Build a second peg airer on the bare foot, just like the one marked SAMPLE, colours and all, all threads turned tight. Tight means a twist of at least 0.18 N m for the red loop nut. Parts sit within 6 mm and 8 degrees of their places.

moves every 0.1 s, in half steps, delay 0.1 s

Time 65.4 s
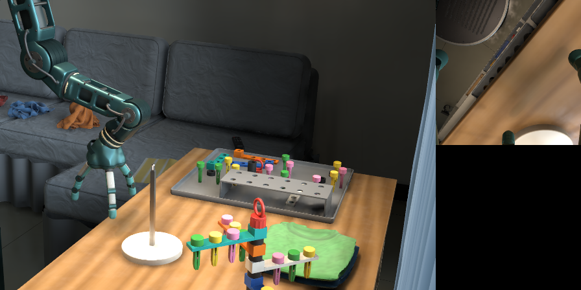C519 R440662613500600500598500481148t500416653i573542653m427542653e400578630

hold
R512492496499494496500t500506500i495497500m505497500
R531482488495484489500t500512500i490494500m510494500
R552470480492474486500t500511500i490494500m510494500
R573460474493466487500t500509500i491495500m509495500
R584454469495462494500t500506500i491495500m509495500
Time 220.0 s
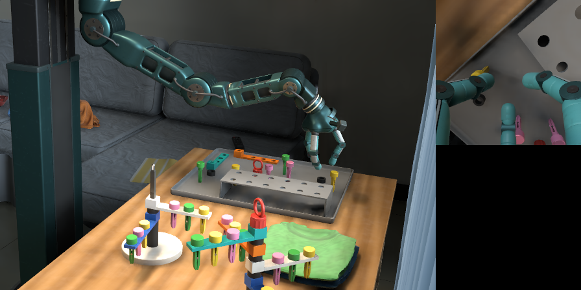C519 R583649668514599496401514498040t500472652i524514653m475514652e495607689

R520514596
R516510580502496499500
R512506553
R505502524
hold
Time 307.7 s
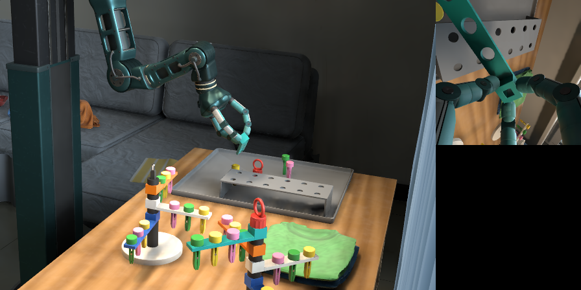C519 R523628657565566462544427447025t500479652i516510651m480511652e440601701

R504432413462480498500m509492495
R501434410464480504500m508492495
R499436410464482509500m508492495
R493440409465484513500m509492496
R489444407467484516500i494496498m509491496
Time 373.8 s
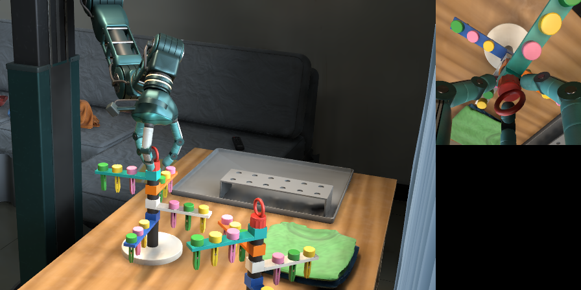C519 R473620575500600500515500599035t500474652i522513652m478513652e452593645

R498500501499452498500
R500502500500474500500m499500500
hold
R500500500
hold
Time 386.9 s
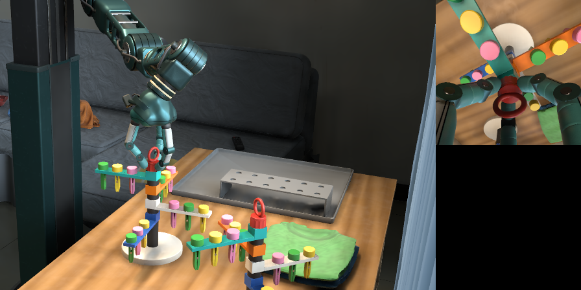C519 R472621575500600499597500523022t500481651i518510652m484509652e459572638

R501506502502508499500
hold
hold
R503502500t500511495i485491492m515492492
R503500500t500504499i495497498m505497498
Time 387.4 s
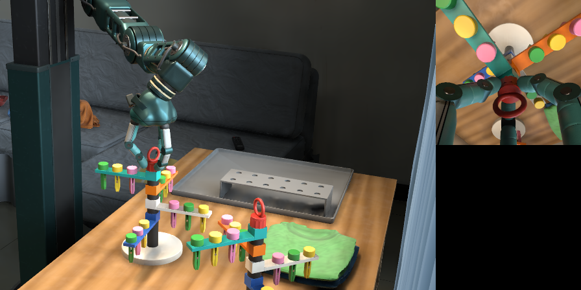C519 R472621575500600499599500517022t500481651i518510652m484509652e460568637

R503498500t500499500i501500500m499500500
R501498502500498500500t500499500
R501498502500482500500t500499500i501501500m499501500
R501498502500464500500t500498500i501501500m498501500
R501500502500442500500t500497499i503502499m497502499
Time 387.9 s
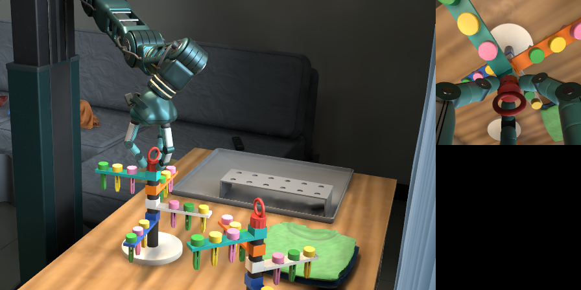C519 R472621575500600500597500526027t500479652i520512652m481511652e460570637

R501500502500426500500t500497499i502501500
R500500500500418500500m497502500
R498500501500416500500t500498501
R498502501500416500500i501500500
R498502501500416500500t500498501
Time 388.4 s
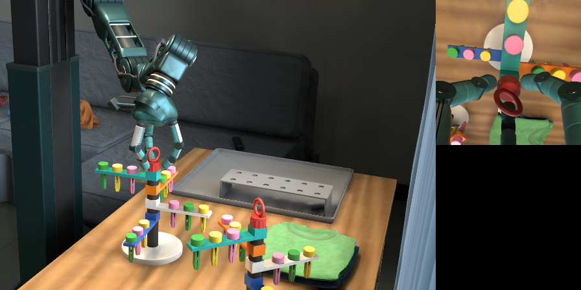C519 R473621575500600500558500582034t500475652i522513652m478513652e456587643

R500500500500416500500
R500500500500418500500
R497500500499434498500
R497500500499452498500
R500500500500474500500
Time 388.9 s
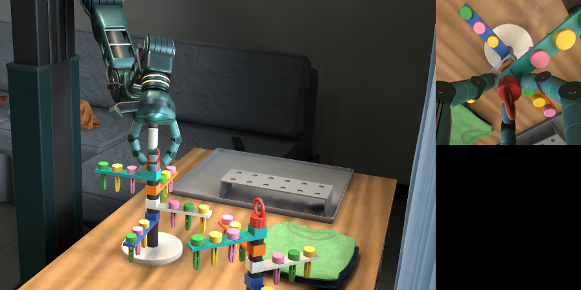C519 R472621575500600499492501600036t500473652i523513652m478513652e450596645

hold
hold
hold
R498500501t500503500i499499500m501499500
Rt500505500i497498500m503498500
Rt500505500
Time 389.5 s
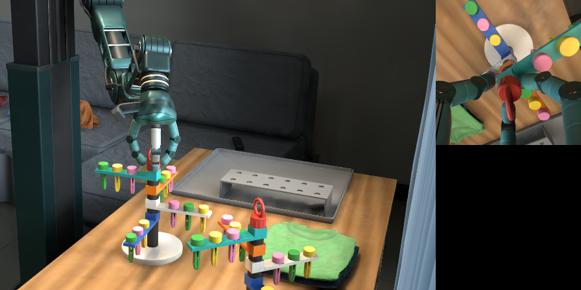C519 R472621575500600500485500599035t500474652i523513652m478513652e448596645

Rt500505500i497498500m503498500
Rt500505500i497498500m503498500
Rt500500499i497498501m503498501
Rt500501499i500500501m499500500
Rt500507497i493496496m507496496
Rt500514495i485491492m515492492
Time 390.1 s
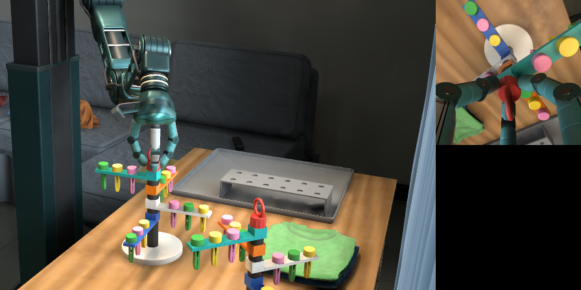C519 R472621575500600500485500599027t500479652i519511653m481511653e448596645

R500500500t500517492i480489488m520489489
R500500500500502500500
R500502500500514500500
R498504501500530500500t500515493
R500508503500548500500
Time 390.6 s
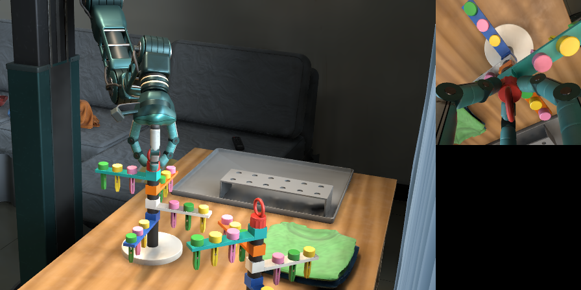C519 R472621575500600500489500599022t500482652i518510652m483510651e449596645

R501510502500562500500
R501512502503570500500
R501512502503570500500
R501512502501556502500
R501512502501540502500
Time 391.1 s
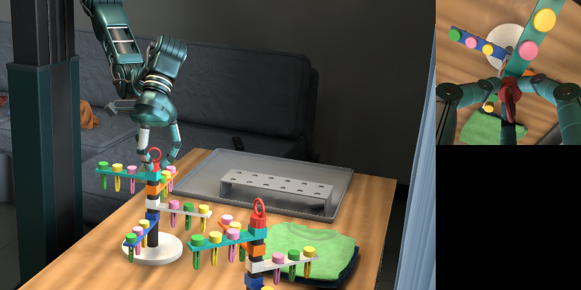C519 R472621575501600499542500591022t500482652i518510652m483510651e454592645

R501512502501522502500
hold
hold
R501512502503514500500
R501512502503532500500
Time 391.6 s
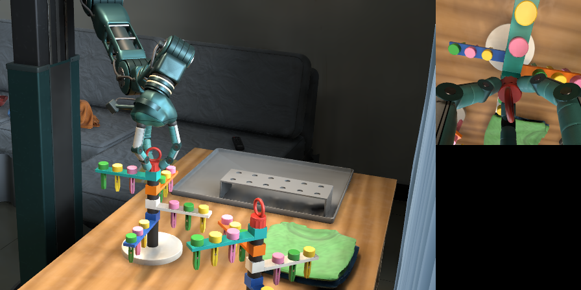C519 R472621575500600499558501581022t500482652i518510652m483510651e455589644

R501512502503550500500
R501512502503562500500
R503514500502568499500
R503512500502568499500
R503512500503558500500
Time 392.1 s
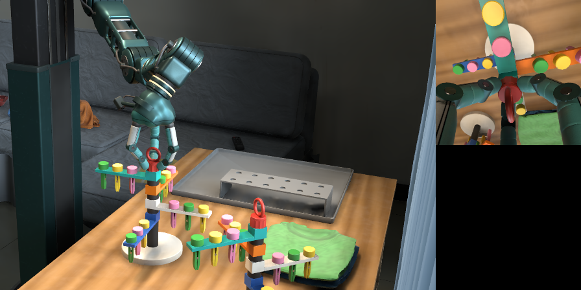C519 R472621575500600499588500547022t500482652i518510652m483510651e458580640

R503512500503542500500
R504512502503522500500
hold
hold
hold
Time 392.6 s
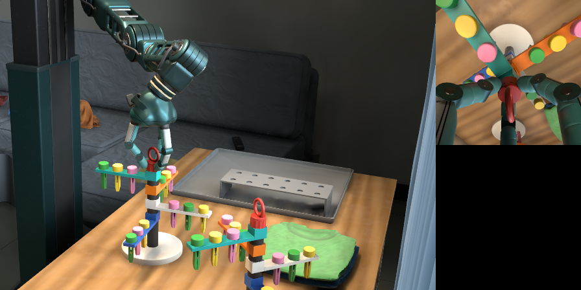C519 R472621575499600500599501517022t500482652i518510651m483510651e460566636

R503508500500500500500t500507497i490494495m509495496
R503502500t500501500i499500500m501500500
R504500502t500499500i501500500m499500500
R503500500502498499500t500499500i501501500m499501500
R503500500502482499500t500499499i501501499m499501499
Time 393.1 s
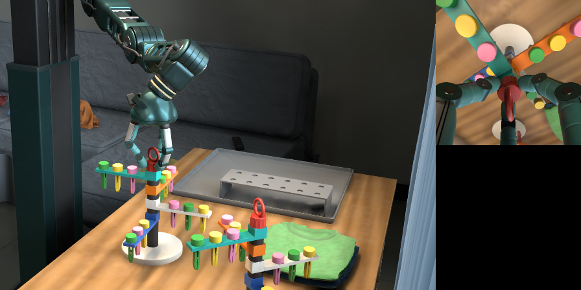C519 R472621575499600499599501517026t500479652i519511652m482510652e460568637

R501498502502464499500t500498500i502501500m498501500
R501498502500442500500t500497499i503502500m497502500
R500500500500426500500i501501500
R498502501500418500500m499501500
R498500501500416500500t500498500i501500500m499501500
